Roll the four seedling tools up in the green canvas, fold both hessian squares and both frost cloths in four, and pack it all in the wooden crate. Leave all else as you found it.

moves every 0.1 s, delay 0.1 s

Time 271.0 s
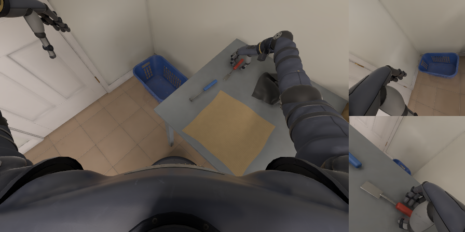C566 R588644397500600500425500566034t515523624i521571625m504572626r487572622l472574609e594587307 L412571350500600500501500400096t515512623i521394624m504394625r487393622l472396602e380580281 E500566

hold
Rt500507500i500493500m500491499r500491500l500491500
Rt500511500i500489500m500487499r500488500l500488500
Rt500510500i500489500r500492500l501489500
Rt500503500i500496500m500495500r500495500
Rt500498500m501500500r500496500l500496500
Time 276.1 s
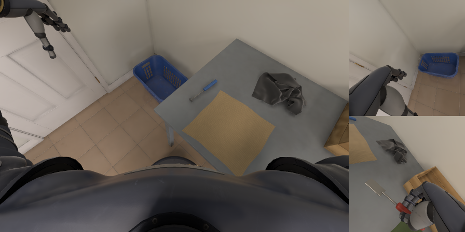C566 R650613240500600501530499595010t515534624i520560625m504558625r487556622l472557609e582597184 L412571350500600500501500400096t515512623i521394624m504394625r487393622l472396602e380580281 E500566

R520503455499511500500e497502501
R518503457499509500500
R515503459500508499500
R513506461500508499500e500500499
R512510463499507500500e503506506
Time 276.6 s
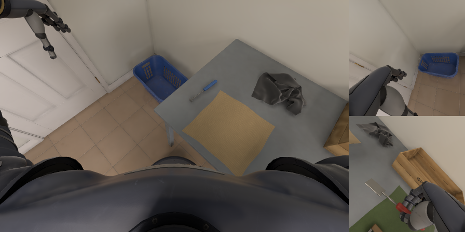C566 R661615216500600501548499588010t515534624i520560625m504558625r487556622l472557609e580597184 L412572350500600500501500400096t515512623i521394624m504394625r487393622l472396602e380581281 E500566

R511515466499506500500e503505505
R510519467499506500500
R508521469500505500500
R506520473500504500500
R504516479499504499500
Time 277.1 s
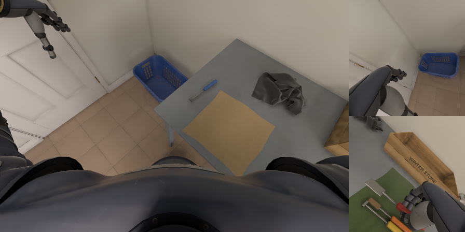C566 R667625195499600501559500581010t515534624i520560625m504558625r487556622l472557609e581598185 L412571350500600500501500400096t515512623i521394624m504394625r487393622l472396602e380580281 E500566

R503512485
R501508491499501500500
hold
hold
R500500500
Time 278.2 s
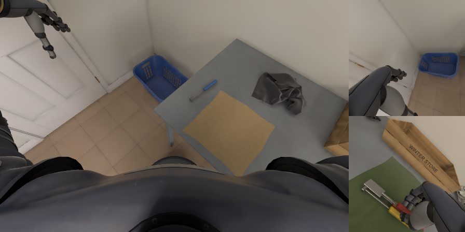C566 R668634189500600500561500580010t514533624i520560625m504558625r487557622l472557609e581599186 L412571350500600500501500400096t515512623i521394624m504394625r487393622l472396602e380580281 E500566

R500514501500498500500
R500511500
R500508500
R500505500
hold
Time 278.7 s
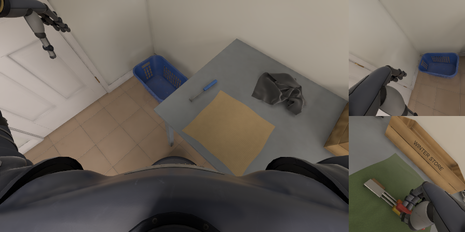C566 R668640190500600500559500581010t514533624i520560625m504558625r487557622l472557609e581600187 L412571350500600500501500400096t515512623i521394624m504394625r487393622l472396602e380580281 E500566

hold
hold
Rt499511497i500493498m500497499r500498499
Rt500501500i500499500m500499500r500499500
Rt500499500i500502500m500502500r500502500l500502500
Rt500498500i500503500m500503500r500503500l500503500
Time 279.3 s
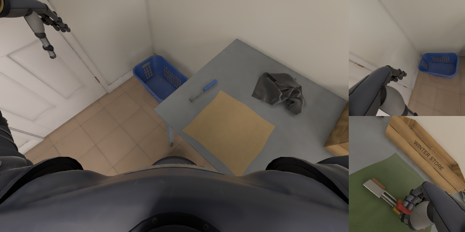C566 R668640190500600500559500581013t515531624i520561625m504559625r487557622l472557609e581600187 L412571350500600500501500400096t515512623i521394624m504394625r487393622l472396602e380580281 E500566

Rt500497500i500504500m500504500r500504500l500505500
Rt500494500i500506500m500507500r500510500l500508500
Rt500495500m500506500r500509500l500508500
Rl500509500
Rm500502500
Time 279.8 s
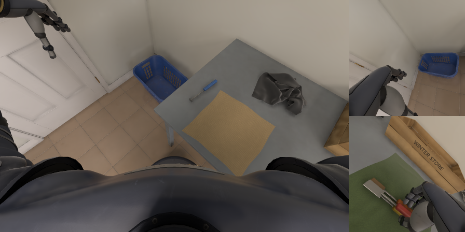C566 R668640190500600500559500581027t515525624i520567625m504567625r487568622l472568609e581600187 L412571350500600500501500400096t515512623i521394624m504394625r487393622l472396602e380580281 E500566

Rl500503500
Rr501500500
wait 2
R500490501i501501500r500501500
R499479501t500499500i501502500m500501500l500501500
R499472503500499500500
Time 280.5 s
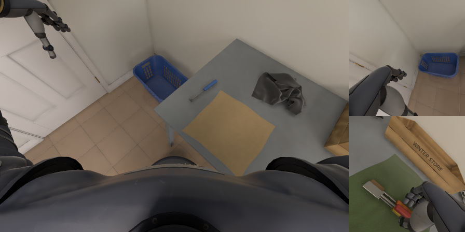C566 R668637190500600500559500581028t515525624i521568625m504568625r488569622l472571609e581600186 L412571350500600500501500400096t515512623i521394624m504394625r487393622l472396602e380580281 E500566

R498470507m500502500r500501500l500502500
R494471519501497500500l500501500e499499499
R488474530501494500500t501499500i500501500r500501500l500501500
R484479538500492500500
R482483543500492501500t500498500m500501500r500501500l500501500
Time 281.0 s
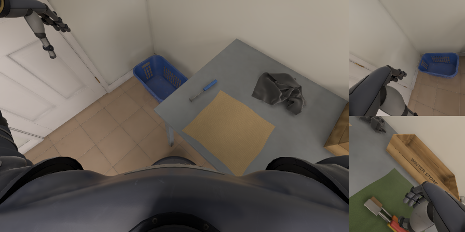C566 R663620202501600500552500585031t515524624i521570625m504570625r488571622l472573609e580598185 L412571350500600500501500400096t515512623i521394624m504394625r487393622l472396602e380581281 E500566

R481487545500491501500t500499500
R480490545500490500500t500499500i500501500l500501500
R479492544501490500500
R477494544501490501500t500499500m500501500r500501500e499510510
R476496545501490501500
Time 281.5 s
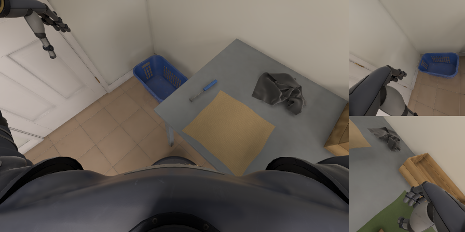C566 R652615225500600499537500593033t515522624i521571625m504571625r488571622l472574609e578601187 L412572350500600500501500400096t515512623i521394624m504394625r487393622l472396602e380581281 E500566

R476497544501490500500i500501500l500501500
R475498543500489500500
R474498543500489500500t500499500r500501499
R474498543501488501500
R474498543501488501500m500501500r500501500l500501500e509508513
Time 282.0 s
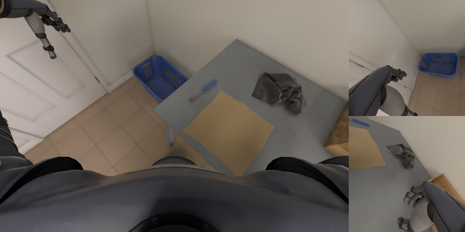C566 R638614249500600499518501598035t515522624i521572625m504572625r488573621l472575609e579606192 L412572350500600500501500400096t515512623i521394624m504394625r487393622l472396602e380581281 E500566

R474498543501489500500e511506512
R473498543500488500500e515496502
R472499542500488500500e518494502
R472499541501489501500t500499500i500501500
R471499541501489501500
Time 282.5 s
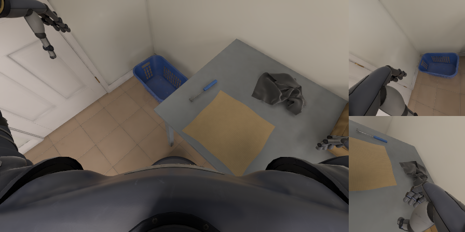C566 R621613275500600499493501600036t515521624i521572625m504573625r488573622l472575609e588607198 L412572350500600500501500400096t515512623i521394624m504394625r487393622l472396602e380581281 E500566

R471499541501489500500
R470499540501489500500
R469499540501490500500
R468499539500490500500
R468500539500491501500
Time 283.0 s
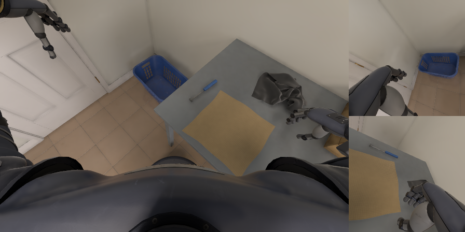C566 R606612296501600500474501597037t515520624i522573625m504573625r488573622l472575609e599608208 L412572350500600500501500400096t515512623i521394624m504394625r487393622l472396602e380580281 E500566

R468501539501492501500e519503536
R467502538501492500500e516503538
R466504537501492500500
R467506537501492500500
R467508537501492501500
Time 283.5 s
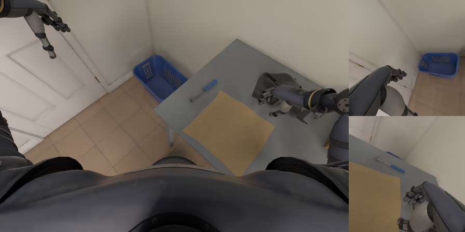C566 R587614317501600499459501591037t515520624i522573625m504573625r488573622l472575609e610608228 L412572350500600500501500400096t515512623i521394624m504394625r487393622l472396602e380580281 E500566

R467509537501492501500e500504543
R466510537501493501500e494507543
R466511536500493501500e489507542
R466513535501493500500e484508540
R465514535501493500500e480509538
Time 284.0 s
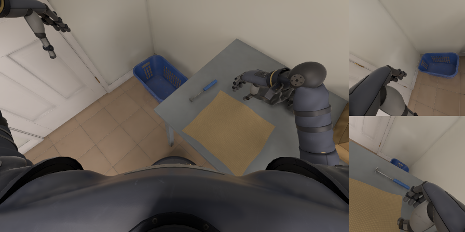C566 R566620338501600499444501583037t515520624i522573625m504573625r488573622l472575609e608610256 L412572350500600500501500400096t515512623i521394624m504394625r487393622l472396602e380580281 E500566

R464514535501494501500e477508536
R465514534501494501500e475506533
R467514530501494501500
R470512527501495501500
R477510521501496500500
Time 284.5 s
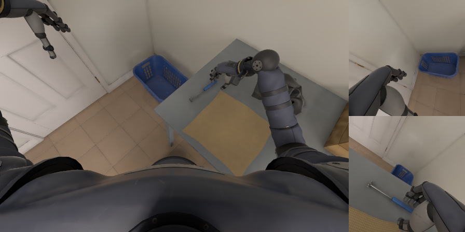C566 R549627354500600500436500577037t515520624i522573625m504573625r488573622l472575609e598613272 L412572350500600500501500400096t515512623i521394624m504394625r487393622l472396602e380581281 E500566

R484507514
R492503507
R498501502500500501500
hold
hold
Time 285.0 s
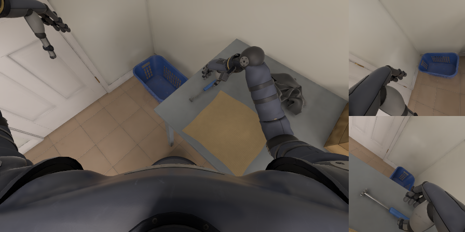C566 R543630360500600500434500575037t515520624i522573625m504573625r488573622l472575609e592613278 L412572350500600500501500400096t515512623i521394624m504394625r487393622l472396602e380581281 E500566

R500505500
R500512501t500501500r500499500l500499500
R500518501500501500500t501506500i499498500m500499500
R500521500t500501500
R500520501500501500500t500506499i500497500m500498500
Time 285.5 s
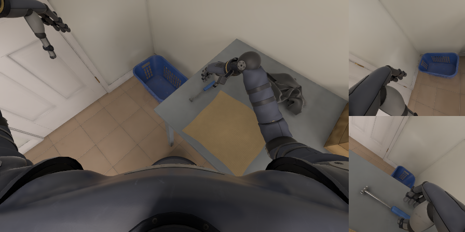C566 R543636360500600500434500576033t515524624i521572625m504573625r488573622l472575609e592614276 L412572350500600500501500400096t515512623i521394624m504394625r487393622l472396602e380581281 E500566

R500519501t500499500i501500500m501500500r500499500
R500515501500501500500t500498500m500499500
R500510500i500501500
R500504500
hold
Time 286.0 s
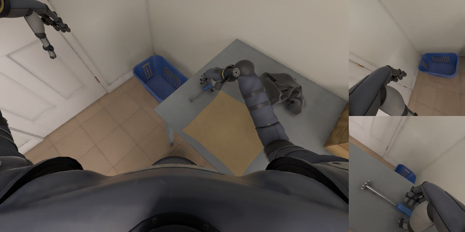C566 R543644360500600499435500576033t515523624i521572625m504571625r488572622l472575609e590616273 L412572350500600500501500400096t515512623i521394624m504394625r487393622l472396602e380581281 E500566

hold
R500500500t500503500i500496500m500496500r500496500l501496500
Rt500511500i500489500m500488500r500488500l501488500
Ri500489500m500488500r500488500l500488500
Rt500509500i500495500m500495500r500494500l500495500
Rt500503500i500496500m500497500r500497500l500497500
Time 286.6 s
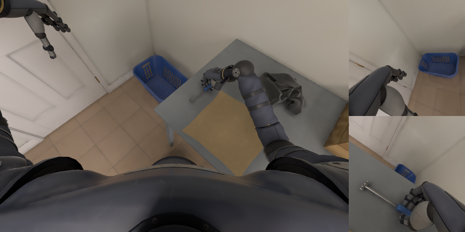C566 R543644360500600500436500576014t515532624i521561625m504560626r488560622l472563610e590616273 L412572350500600500501500400096t515512623i521394624m504394625r487393622l472396602e380581281 E500566

Rt501506498i500496499m500497499r500495500l500495500
Rt502515495i499491497m500494498
Rt502523490i499488495m501493496r500496498
Rt501522491r500496498
Rt501523491i499486495m501492497l500497500
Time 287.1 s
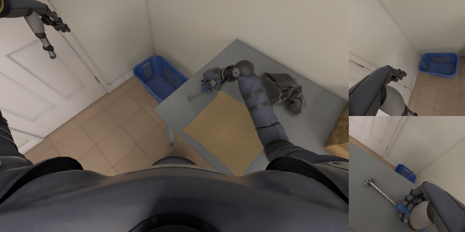C566 R543644360500600500436500576010t516534623i521560625m504559625r487557621l472558610e590616273 L412572350500600500501500400096t515512623i521394624m504394625r487393622l472396602e380581281 E500566

Ri499485495r501497499
hold
hold
R500489499t500522492i500486495m500493497r500498499
R500478497500499500500t500521492i500487495
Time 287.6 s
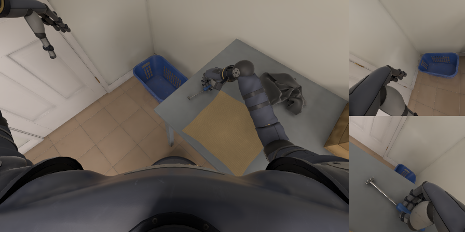C566 R543644360500600499436500576010t516534624i520560625m505558625r488556621l472555610e590616273 L412572350500600500501500400096t515512623i521394624m504394625r487393622l472396602e380581281 E500566

R501469495t499520493i500488496
R502466493500499500500t499518494m500494498
R506470489500500500500i499489496e506496501
R511476484500501500500t499517494m500495498r500499500
R519480478500503500500t499516495i499491497
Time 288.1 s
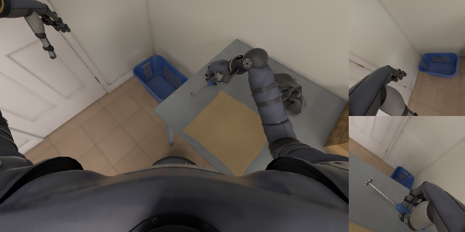C566 R545628356500600500435500576010t516533624i521559625m504558626r487557621l472555610e594614275 L412572350500600500501500400096t515512623i521394624m504394625r487393622l472396602e380581281 E500566

R526481472500505500500t499515495
R531482468500507500500t499514495r500498499
R534485465499508500500i500492497
R535487464499508500500e521495463
R536488464499508500500t499517495i500490497e518494460
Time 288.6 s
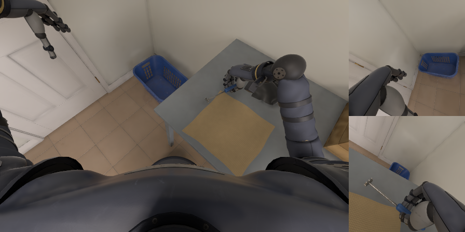C566 R563617337500600501446499584011t515533624i521559625m504558625r487557622l472555610e607611257 L412572350500600500501500400096t515512623i521394624m504394625r487393622l472396602e380581281 E500566

R536490465499508500500t499519493i500489496m500494497r501498499e515493458
R537491464499508500500t499520493e510493456
R537492464499508500500t499519493e504495454
R537493464500509499500t499518494i499490497m501495498e497496455
R537495463499509499500t499517494i499491497r500498499e491498456
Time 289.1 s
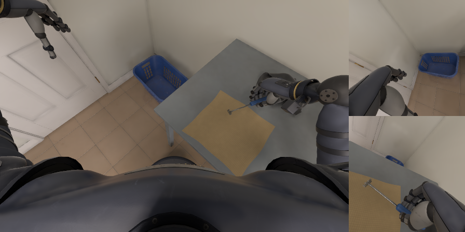C566 R584612317500600501460499592010t515533624i522559625m504558625r488557622l472555610e611608232 L412572350500600500500500400096t515512623i521394624m504394625r487393622l472396602e380581281 E500566

R537496463499509500500e487499459
R537496463499509500500t499516495r500499500e483500461
R536497462499509500500t499515495i499492497e480500464
R535499461499509500500m500495498e478500466
R535500460499510500500t499514495r500498499
